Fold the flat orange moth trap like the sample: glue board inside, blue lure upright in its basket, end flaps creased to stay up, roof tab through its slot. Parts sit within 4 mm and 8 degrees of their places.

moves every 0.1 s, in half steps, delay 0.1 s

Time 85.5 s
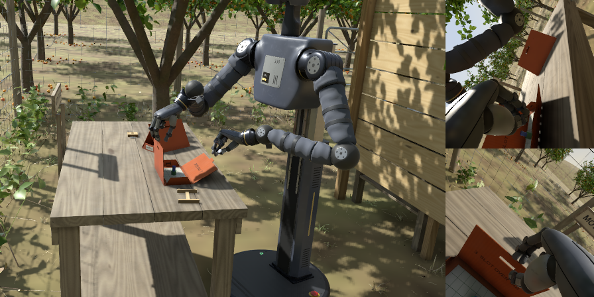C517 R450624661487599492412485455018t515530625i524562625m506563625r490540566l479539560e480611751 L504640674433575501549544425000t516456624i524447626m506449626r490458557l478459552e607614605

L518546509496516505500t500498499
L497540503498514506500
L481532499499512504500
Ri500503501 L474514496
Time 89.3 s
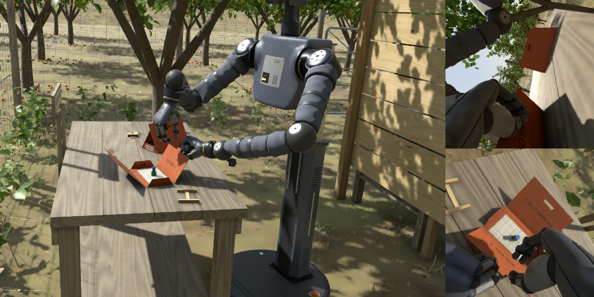C517 R459626667532592521427539444018t515530625i524563626m506563625r490540566l479539560e473605743 L468645666425563519520549415000t515456623i524448625m505450625r490459560l478460554e566597590

R458502486503502499500t500497500i500503500m500504500 L515484510500496494500t501499500i500501500m500501500l501500501
R417502472505504498500 L531468521500490485500t500506501i500494501m500493501r500500502
R398502464503506497500m500503500 L539454522500484478500t500516501i501488501m501485501r500500503l501502503
R398502464503506497500 L537448516499482474500t499519501i500486501m501485500r500499503
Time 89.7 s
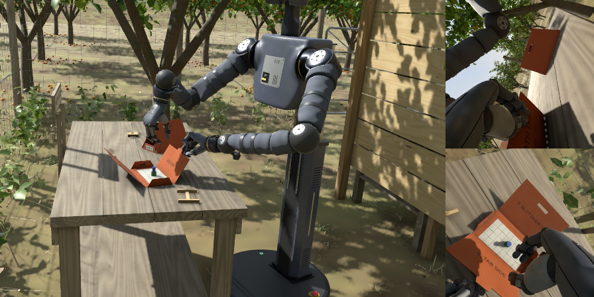C517 R448626663534591523426541447023t515527625i524566626m506566625r490540566l479539560e470602739 L473640669429569516527547416000t516459624i524445626m505447625r490459561l479460555e569598589

R398502464503504497500 L527450508499480470500i500487499m501486499r500500502l500501503
R400502465503504499500 L511458498499480470500t500508500i499492499r500500502
R405504467503506499500 L494470487500480472500
R412502468503506499500 L483480478499482474500l500499501
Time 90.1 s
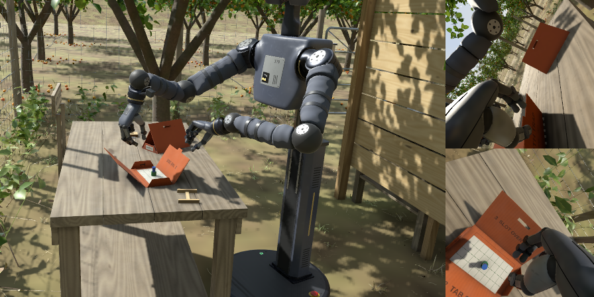C517 R429626656537590524426544450024t515527625i524566626m506566625r490540566l479539560e465591726 L478632670442581507546540421029t515475625i524432625m506431625r490459564l479462558e570597589

R436502477 L470488471499482474500m500500501r500501501e455466493
R471500491 L456496465500480472500e448462497
R494500500501500503500 L440508461499480470500e440466506
L427518463499480470500e433470517
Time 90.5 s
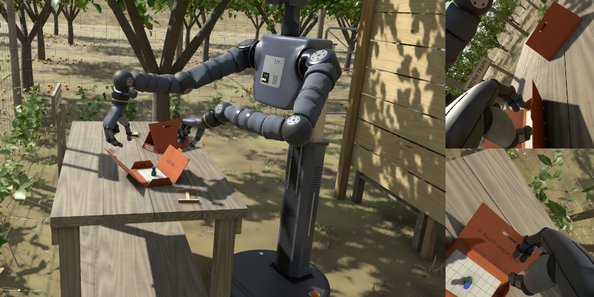C517 R416626651539589524425546452024t515527625i524566626m506566625r490540566l479539560e464580715 L471630662461592500566528430032t515477624i523430625m506430626r490459566l478461559e562591587

L418528468499480470500
L415538475499480470500
L416546491498480471500
L416554506498480471500
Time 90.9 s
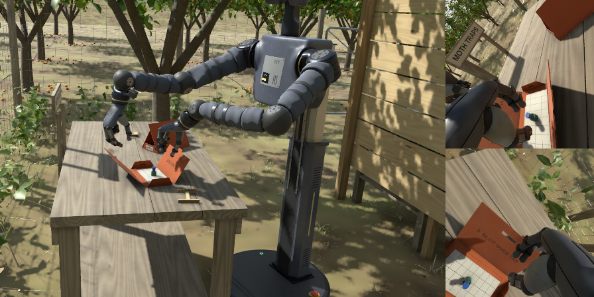C517 R416626651538589525425546453024t515527625i524566626m506566625r490540566l479539560e464580715 L454637656484599495580510441032t515477624i523430625m506430626r490459566l478461559e546586593

L439542513500484478500
L473520509499492491500
hold
hold
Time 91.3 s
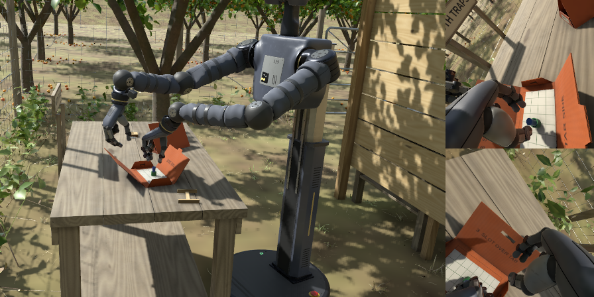C517 R416627652538589525425546453024t515527625i524566626m506566625r490540566l479539560e464580715 L444644658497600494586500448032t515477624i523430625m506430626r490459566l478461559e534585606

hold
L500500500
L497504501
L499522497
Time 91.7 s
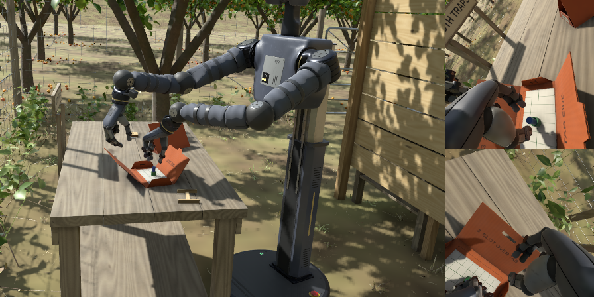C517 R416626651538589525425546453024t515527625i524566626m506566625r490540566l479539560e464580715 L444644657496600494586500448032t515477624i523430625m506430626r490459566l478461559e534586605

L500538496
L500544496
L498542499
L498534499
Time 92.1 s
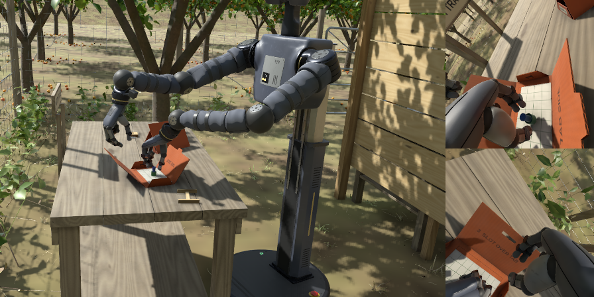C517 R416626651538589525425546453024t515527625i524566626m506566625r490540566l479539560e464580715 L444652656497600494586500448032t515477624i523430625m506430626r490459566l478461559e534588607

L498526499
hold
L501504498
hold
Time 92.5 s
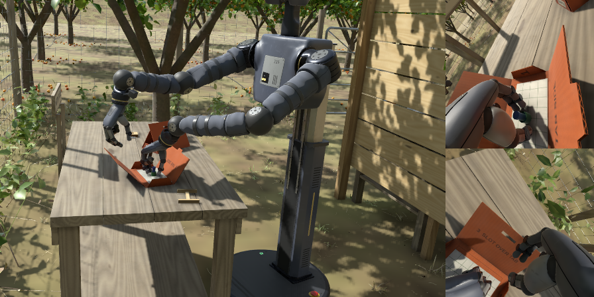C517 R416626651538589525425546453024t515527625i524566626m506566625r490540566l479539560e464580715 L444656656496600494586500448032t515477624i523430625m506430626r490459566l478461559e534591610

hold
Lt500495500i500504500m500506500
hold
Lt500495500i500504500m500506499
Lt500496500i500505500m500506499
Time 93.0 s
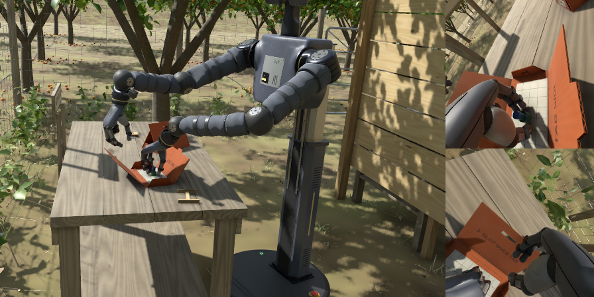C517 R416626651538589525425546453024t515527625i524566626m506566625r490540566l479539560e464580715 L444656656496600494586500448025t515473624i523433625m506434626r490459566l478461559e534591609

Lt500496500m500506500
Lt500496500i500505500
Lt500496500i500505500m500505500
Lt500501500i500505500m500500499
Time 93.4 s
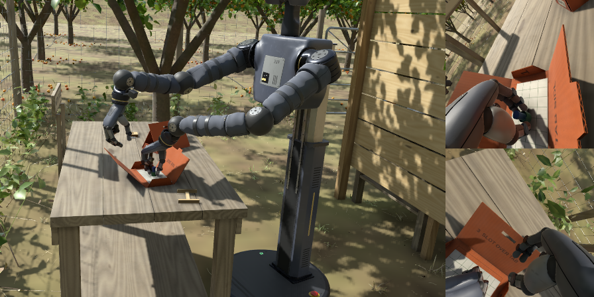C517 R416626651538589525425546453024t515527625i524566626m506566625r490540566l479539560e464580715 L444656656496600494586500448016t515470624i523437625m506440625r490459566l478461559e534591609

Lt500497499i500501500m500502499
Lt500492498i500502499m500503499r500500499l501500499
Lt501488496i499502498m499505498r500500497l501500497
Lt501491498
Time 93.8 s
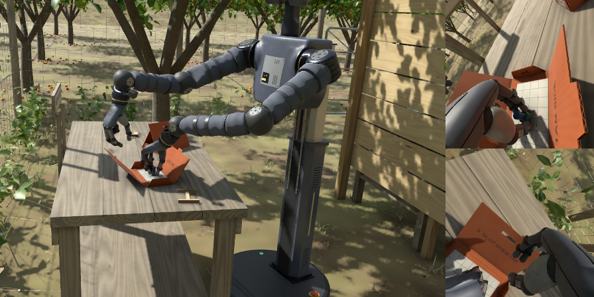C517 R416626651538589525425546453024t515527625i524566626m506566625r490540566l479539560e464580715 L444656656496600494586500448013t515469624i524439626m507442625r490459565l479461559e534591609

L503500503t501491498i499504499r500500497
L510498506i499506499r500500497l501500498
L520498510t500492498l501500498
L529498514r500500497l500500498
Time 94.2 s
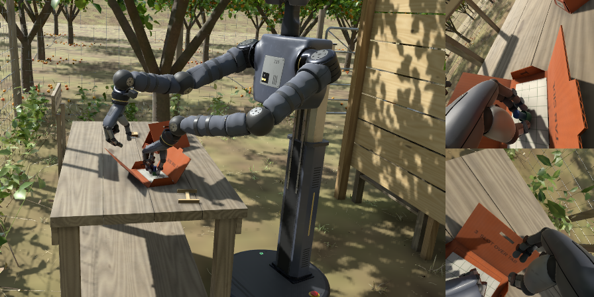C517 R416626651538589525425546453024t515527625i524566626m506566625r490540566l479539560e464580715 L445656657496600494586500448012t515467624i524439626m506442625r490460561l479461556e535591609

L538500519l500500498e517504483
L545500522t500491497r500499497l500500498
L547500523m500504499l500499498
L545500522i499506498r500499498l500499498
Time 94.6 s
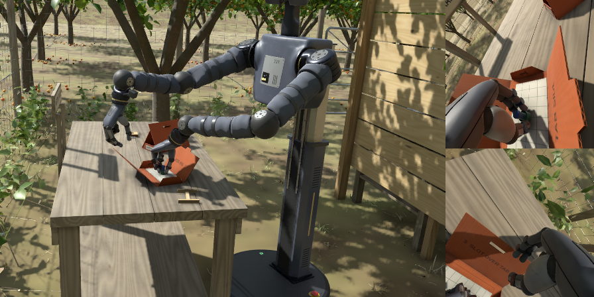C517 R416626651538589525425546453024t515527625i524566626m506566625r490540566l479539560e464580715 L452656660496600494586500448012t515467624i524439626m506442625r490460559l479461554e539592606

L538500519t501490497m500505498r500499498
L529500514i499507498l500499499
L518500509t501489497r499499499
L509500506r499499499l500499499
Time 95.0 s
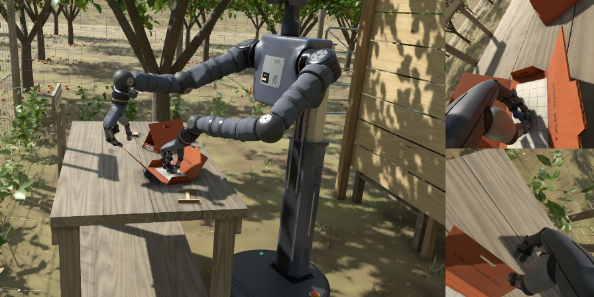C517 R416626651538589525425546453024t515527625i524566626m506566625r490540566l479539560e464580715 L461656665496600494586500448011t515467624i524439625m506443625r490458556l478459551e543595604

hold
hold
R513528484498498499500 L496496499501500503500
R527552470 L493494495502502505500
